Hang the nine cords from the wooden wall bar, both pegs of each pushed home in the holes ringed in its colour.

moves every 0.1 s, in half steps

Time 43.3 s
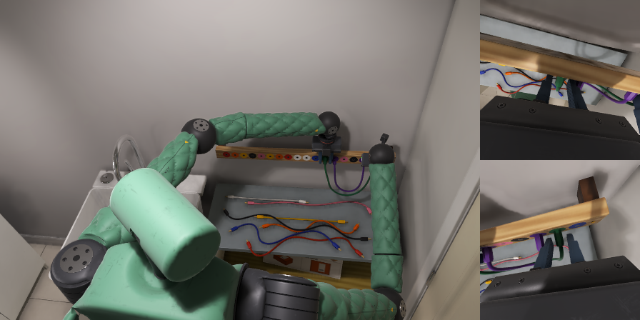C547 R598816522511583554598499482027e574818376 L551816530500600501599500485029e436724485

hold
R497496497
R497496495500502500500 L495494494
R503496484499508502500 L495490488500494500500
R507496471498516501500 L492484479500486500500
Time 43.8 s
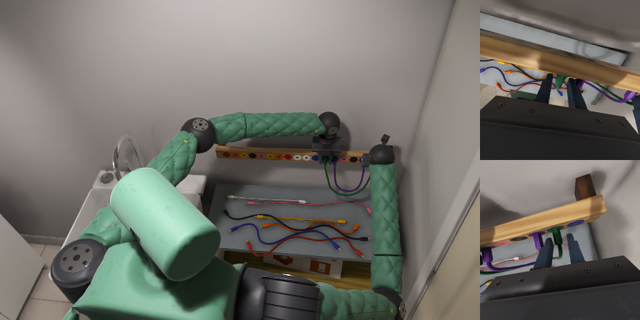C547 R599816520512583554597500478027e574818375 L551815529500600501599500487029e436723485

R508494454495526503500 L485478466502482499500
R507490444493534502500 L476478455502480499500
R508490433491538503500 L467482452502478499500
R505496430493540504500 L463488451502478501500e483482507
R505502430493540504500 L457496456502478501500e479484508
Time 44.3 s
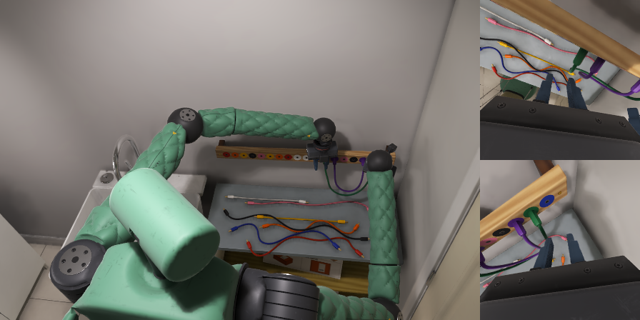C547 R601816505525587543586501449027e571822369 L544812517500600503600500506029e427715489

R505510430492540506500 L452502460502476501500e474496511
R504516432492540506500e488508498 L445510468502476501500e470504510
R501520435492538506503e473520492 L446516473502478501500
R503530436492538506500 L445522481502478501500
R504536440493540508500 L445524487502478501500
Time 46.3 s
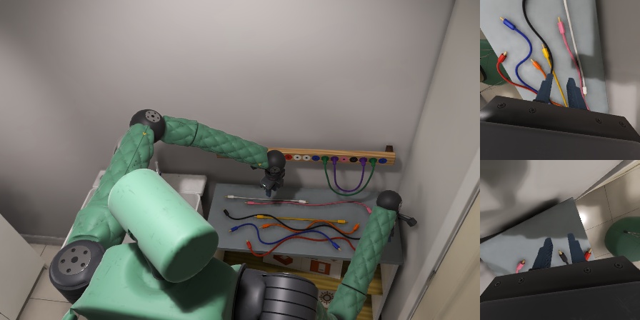C547 R607863466512599494461499408030e533842366 L492846518489599508563501578029e394720498

R502540520503538509500 L454536515502478501500
R501534530504538507500 L454536515501478502500
R503526539504538507500 L455538516501478502500
R501520544504536507500 L455540516503478503500
R502512549504536507500 L457538516503478503500
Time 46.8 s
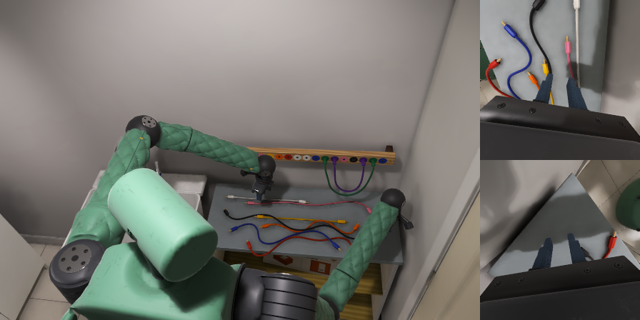C547 R608872476502600494433497426030e527839380 L481857523486599507546500589029e388726498

R498508556506538508500 L459538517501478502500
R496502561506538506500 L459540519501476502500e497538495
R490500566506536506500 L460540521501476502500e504538495
R487498571506536506500 L464540520501478502500
R482496572505534506500 L473538521501478502500
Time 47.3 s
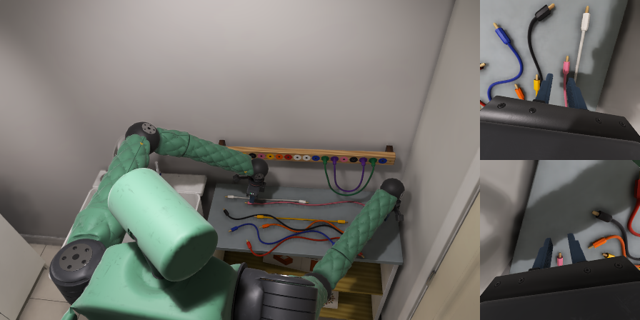C547 R606874493494600500412495453030e523832399 L471868528482598504526501596029e386733497

R476494570505528506500e500460567 L481532519501480502500
R471492562503518503500 L490520514502484501500
R470492551499512502500 L494512506502488501500
R475492532 L497502503
R485494516 L498498501500498500500
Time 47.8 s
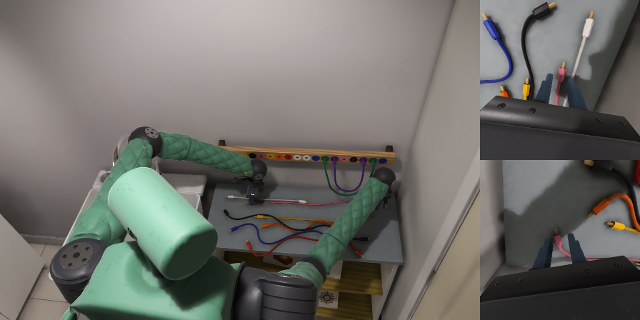C547 R600873507492600501407493465030e520826410 L470873531481598503515500599029e387738496

R492494506 L498498499
R496494501
hold
hold
hold
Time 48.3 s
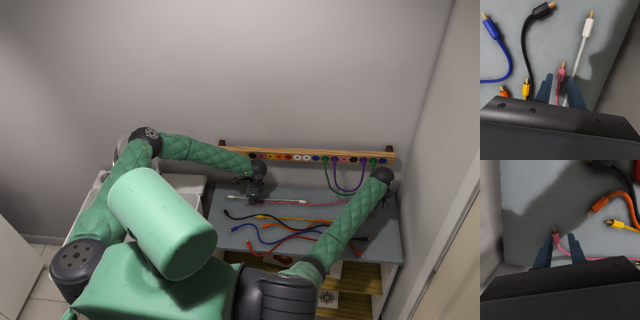C547 R599873507492600502407493465030e520825411 L470873531481598503515500599029e387738496

hold
hold
hold
hold
hold
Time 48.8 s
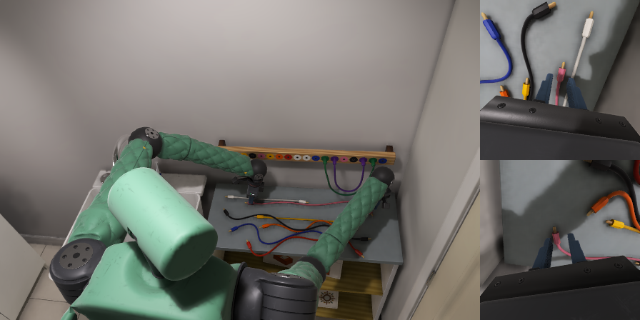C547 R600873507492600502407493465030e520825411 L470873531481598503515500599029e387738496

hold
hold
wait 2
R500506506502502501497 L498508499500500500494
R500516513502506501500 L498518501
R500520515 L498524501501500498500
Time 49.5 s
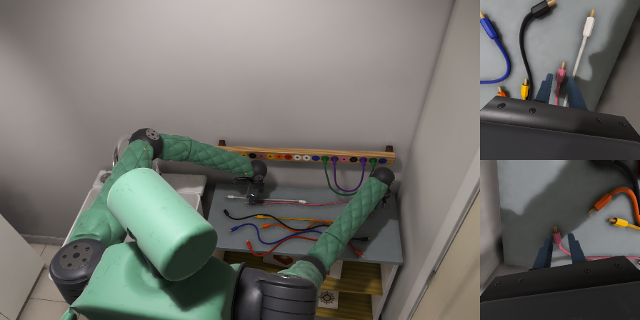C547 R600875509491600502406492466027e520825412 L470875532481598503515500599024e388740496

R500522513502504501500 L498524501
R499524510502506501500 L498524499
R498522508502506499500 L498520499501500498500
R497514503501504498500 L499514498
R498506499 L497508497
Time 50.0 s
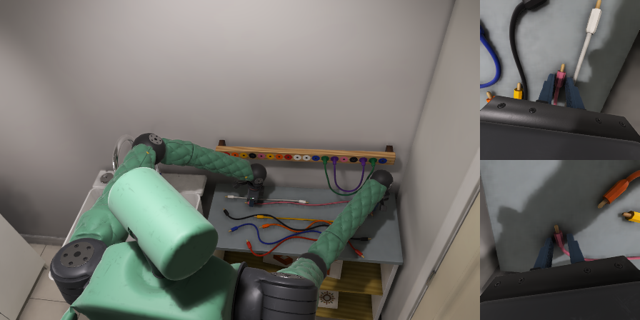C547 R600882511491600504405493470027e521824413 L470882532482598503515500599023e388745495

R498500499500502500500
hold
L499498498
R499494498500500500472 L499498498501500498478
hold
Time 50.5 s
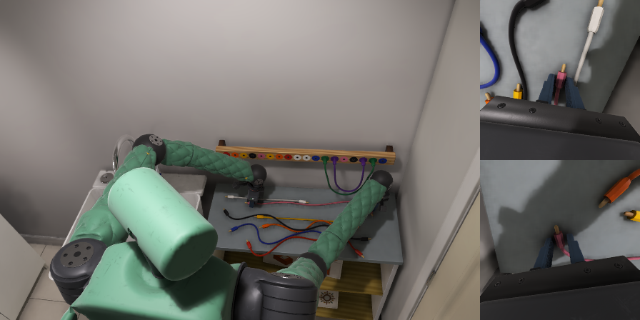C547 R600882512491600504405493471023e521823413 L470882532483598503515500599023e388746495

hold
hold
hold
hold
hold
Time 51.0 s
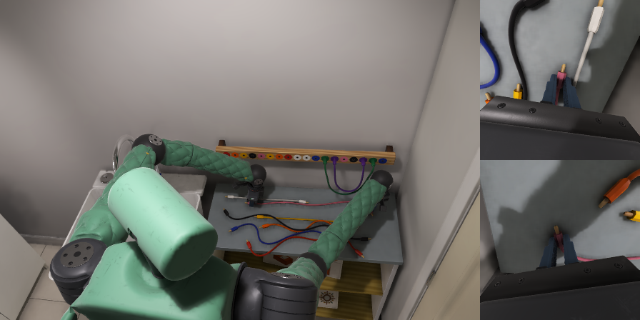C547 R600882512491600504405492471014e521823413 L470882532483598503515500599014e388745495

hold
hold
R519490472499492498500 L524490489500508500500
R540482443497484495500 L550482480500514500500
R548474425498474493500 L560472474500520500500
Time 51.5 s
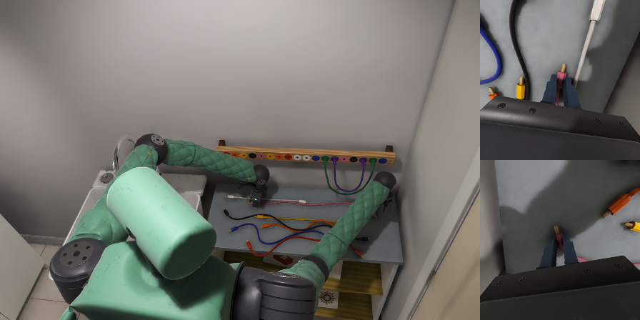C547 R605881506493600502406494466014e523825410 L475881530483599504520500598014e392745495

R537468421498466493500 L547466477500522500500
R525470420498462493500 L536462478500522500500
R514476421497462495500e529526440 L525460480500522500500
R509482423496460493500 L519460479500522500500
R505486428498460493500 L514462475500522500500
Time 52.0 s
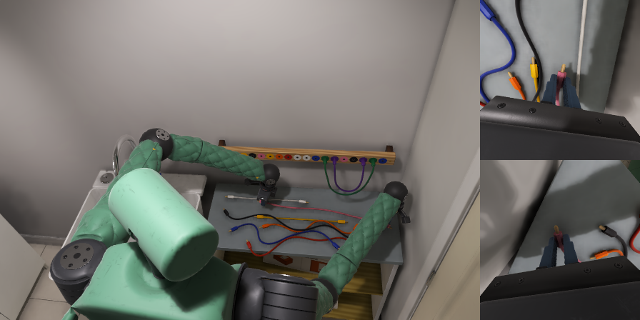C547 R611875486499600499422499437014e527834392 L485872525484598507539500592014e396739495

R500492431498460493500 L512462474500522500500e516480501
R497494436500462494500 L510462480500522500500
R487488440500460494500 L510460482500522500500
R480480448502460494500 L507460483500522500500
R474470463502460494500 L505458489500522500500
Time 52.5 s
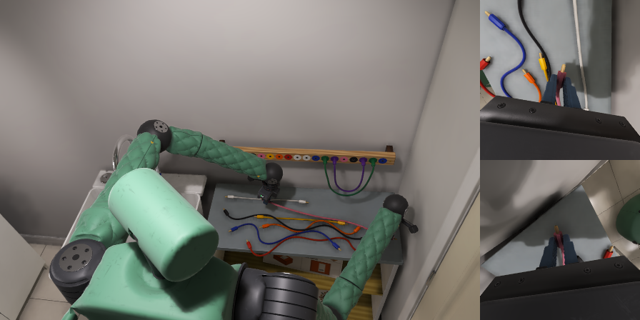C547 R610872470506600500450503413014e529841372 L488862520486598510557500582014e396730497

R468464475502462494500 L503460490500522500500
R464458487502462494500 L503458490500522500500
R463456497502460494500 L501460490500522500500
R462454507502460494500e526498483 L500458492500522500500
R459454512503460497500 L500458494498522499500
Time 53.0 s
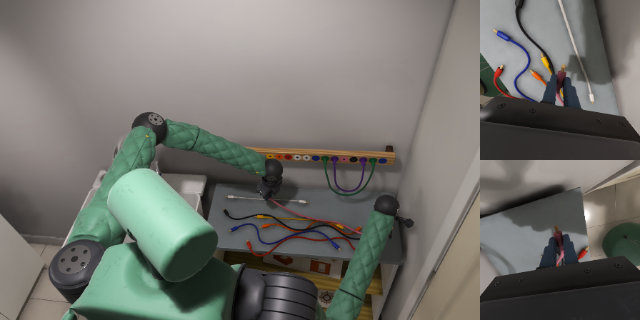C547 R601862467511599504485506401014e532843361 L489852518488598513573500569014e394722497

R459452517503460497500 L498458493498522499500
R459452519503460497500 L498456493500522500500
R458454523503460497500 L496458493500522500500
R457454524505460497500 L495458494500522500500
R461454526504462499500e512494514 L495458496500522500500e498478499
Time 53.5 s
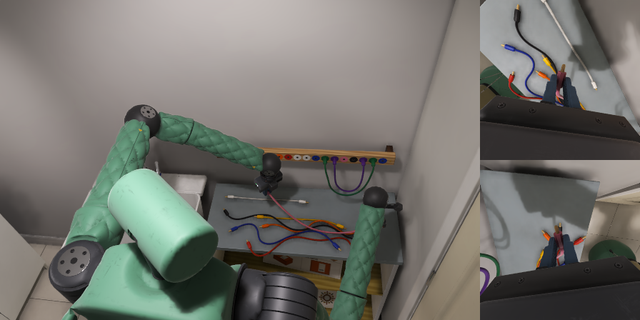C547 R590851473511599512522509403014e537842358 L489842516491598515585500552014e390714498

R460454529502460499500e530486520 L497458495500522500500
R458452533502460499500e538482526 L497456497500522500500
R462452534502460501500 L496458499500522500500
R462452541502460501500 L496456501500522500500
R463452545502460501500 L494456505500522500500
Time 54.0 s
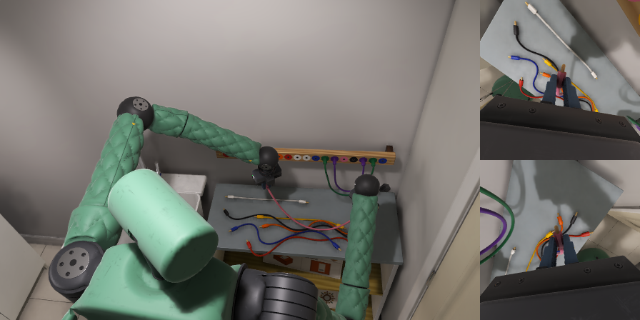C547 R580839482506598517555510417014e544838363 L489831516494598517594500534014e387706498

R465456546499460502500 L496460507500522500500
R466456550499460502500 L496458511500522500500
R473460553499462502500 L497460516500522500500
R476460558498460501500 L496462520500522500500
R478462558496460501500 L496466528500522500500
